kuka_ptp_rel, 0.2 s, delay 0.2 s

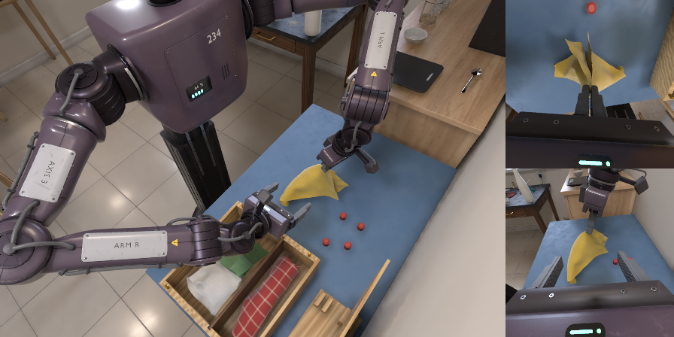R joints 76 56 -110 113 -14 25 51, 380 0 225, -9 90 -42, 100 10 0, 91. L joints 97 41 -120 109 -69 14 -34, 365 175 162, -29 -5 -96, -15 -98 10, 3. Torso joints 821. Base. Camera 651 -292 901, -48 34 -80, 69 72 -10

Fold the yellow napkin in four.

L: PTP_REL {A1 2.57, A2 2.86, A3 0.56, A4 3.97, A5 -0.22, A6 -1.06, A7 -4.01}
L: GRIP(4.4)
